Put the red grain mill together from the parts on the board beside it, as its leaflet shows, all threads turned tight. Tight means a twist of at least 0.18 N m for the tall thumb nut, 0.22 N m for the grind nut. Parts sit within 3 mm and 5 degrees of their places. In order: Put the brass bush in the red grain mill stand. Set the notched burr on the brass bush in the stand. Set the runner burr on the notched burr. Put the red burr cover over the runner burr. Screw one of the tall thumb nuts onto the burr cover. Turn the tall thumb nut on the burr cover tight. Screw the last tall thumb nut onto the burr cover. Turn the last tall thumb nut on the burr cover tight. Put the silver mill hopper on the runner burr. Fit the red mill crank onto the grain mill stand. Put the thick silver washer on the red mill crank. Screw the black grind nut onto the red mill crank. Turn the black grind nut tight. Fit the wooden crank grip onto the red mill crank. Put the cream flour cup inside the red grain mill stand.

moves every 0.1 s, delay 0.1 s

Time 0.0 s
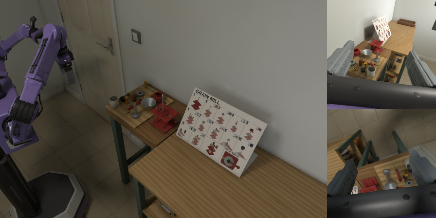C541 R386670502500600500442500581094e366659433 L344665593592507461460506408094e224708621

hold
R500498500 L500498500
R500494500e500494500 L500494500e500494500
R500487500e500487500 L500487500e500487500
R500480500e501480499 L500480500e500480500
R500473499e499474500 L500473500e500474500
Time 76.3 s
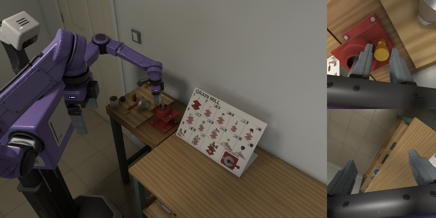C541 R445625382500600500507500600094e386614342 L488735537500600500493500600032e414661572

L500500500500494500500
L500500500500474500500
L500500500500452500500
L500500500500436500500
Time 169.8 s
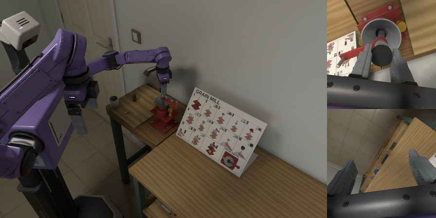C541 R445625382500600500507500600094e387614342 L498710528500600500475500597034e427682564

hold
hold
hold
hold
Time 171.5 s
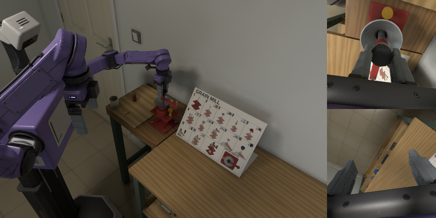C541 R445625383500600500507500600094e387614342 L498713528500600500572500570034e426680565

L499501500500574500500
L500501500500574500500
L500501500500574500500
L500500500500574500500
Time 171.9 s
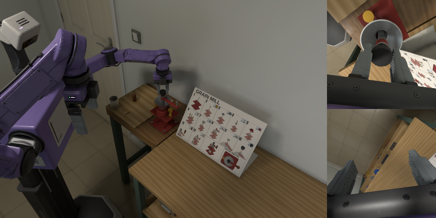C541 R445625382500600500507500600094e387614342 L498713528500600500600500496034e425676566

L500500500500574500500e499494501
L500500500500574500500
L500500500500573500500
L500500500500573500500
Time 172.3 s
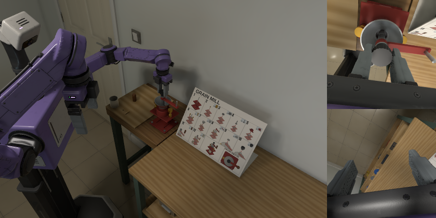C541 R445625382500600500507500600094e387614342 L497713528500600500566500425034e425674567

L500500499500573500500
L500500499500574500500
L500500499500574500500e499496501
L500500499500574500500
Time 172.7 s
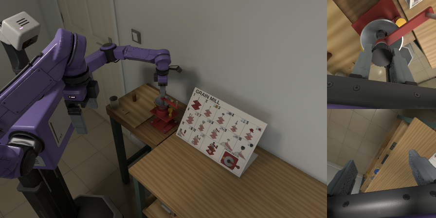C541 R445625383500600500507500600094e387614342 L497713528500600500492500400034e425671567

L500500499500574500500
L500500499500574500500
L500500499500574500500
L500500499500573500500
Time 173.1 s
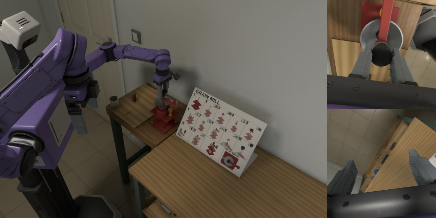C541 R445625383500600500507500600094e387614342 L497713528500600500416500445034e424669567

L500500499500573500500
L500500499500574500500e498498501
L500500499500574500500
L500500499500574500500
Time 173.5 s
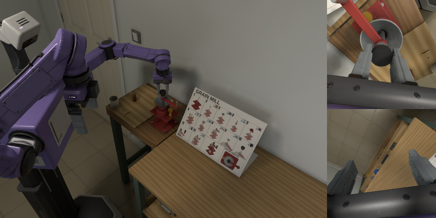C541 R445625383500600500507500600094e387614342 L498713528500600500401500512034e424667567

L500500499500571500500
L499500499500559500500
L499500499500546500500
L499500499500535500500
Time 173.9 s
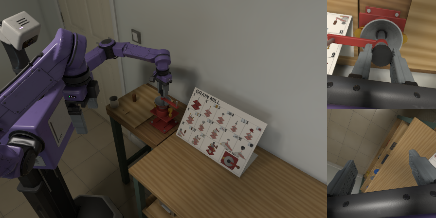C541 R445625383500600500507500600094e387614342 L498713528500600500442500582034e424666567

L499500499500530500500
L499500499500528500500e498491500
L499500499500522500500e498485499
L499500499500514500500
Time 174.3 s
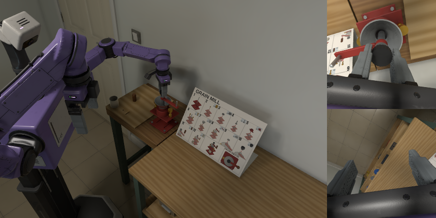C541 R446625383500600500507500600094e387614342 L498713528500600500473500596034e423663567

hold
hold
hold
hold
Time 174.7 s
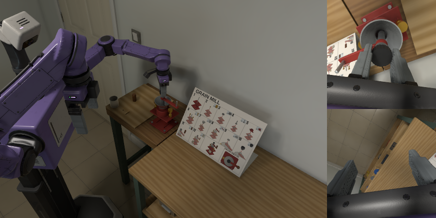C541 R446625383500600500507500600094e387614342 L498713528500600500482500598034e423661567

L499500499500500500510
L499500499500500500508
hold
hold
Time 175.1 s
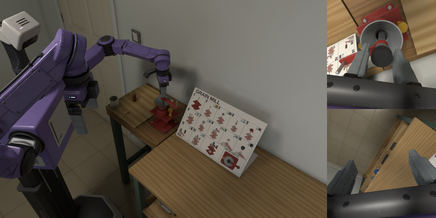C541 R445625382500600500507500600094e387614342 L497713527500600500482500598042e423661567

L501499501500496500500
L501500501500477500500
L500500500500455500500
L500500500500438500500
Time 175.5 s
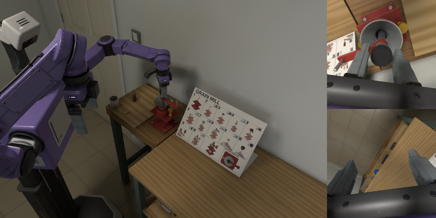C541 R445625382500600500507500600094e387614342 L498713528500600500471500596042e423661567

L499500500500430500500
L500500500500427500500
L500500500500426500500
L500500500500426500500
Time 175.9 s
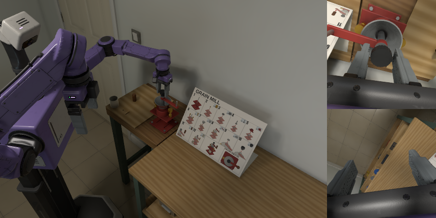C541 R445625382500600500507500600094e387614342 L497713528500600500413500550042e423662567

L500500500500426500500
L500500500500426499500e500507501
L500499500500426499500
L499500500500426499500
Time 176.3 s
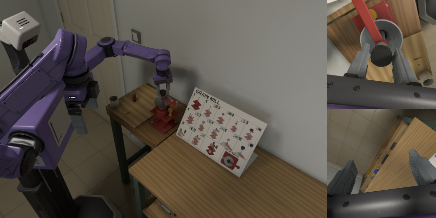C541 R445625382500600500507500600094e387614342 L498713528500600500404500472042e424663567

L500500500500426500500
L500500500500426500500
L500500500499426500500
L500499499500426500500e500508501
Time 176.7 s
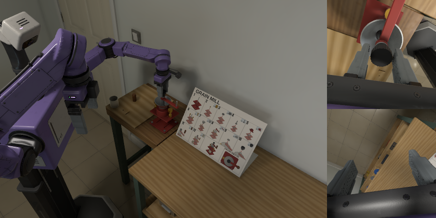C541 R445625382500600500507500600094e387614342 L498713528500600500454500411042e424665567

L500500500500426500500
L500500500500426500500
L500500500500426500500
L500500500500426500500
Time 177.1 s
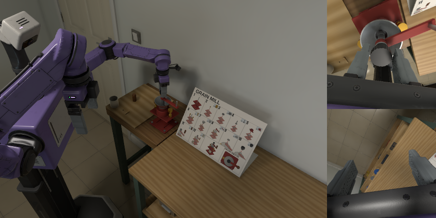C541 R445625382500600500507500600094e387614342 L498713528500600500533500406042e424667567

L500500500500426500500
L499500500500426500500
L500500500500426500500e501508500
L499500500500426500500
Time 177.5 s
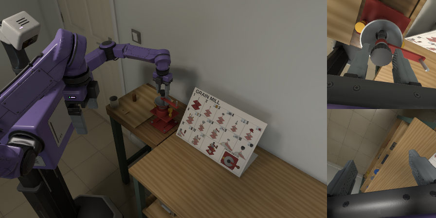C541 R445625382500600500507500600094e387614342 L497713528500600500595500468042e424669567

L500500500500426500500
L500500500500426500500
L500500500500426500500
L500500500500426500500
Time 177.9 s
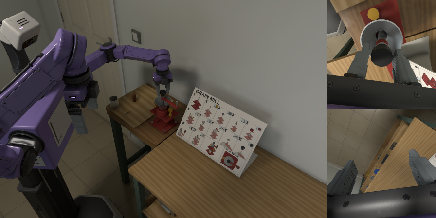C541 R445625382500600500507500600094e387614342 L498713528500600500588500547042e424671567

L500500500500426500500e501509499
L500500500500426500500
L500500500499428500500
Re499499501 L500499500500438500500e502513498
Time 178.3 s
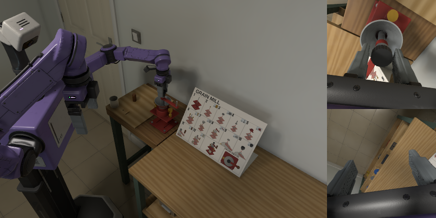C541 R445625382500600500507500600094e386615343 L497713528500600500536500593042e425673567

L500500499500450500500e505527494
L500500499500460500500e508541489
L500501500500464500500
L499502501499472500500
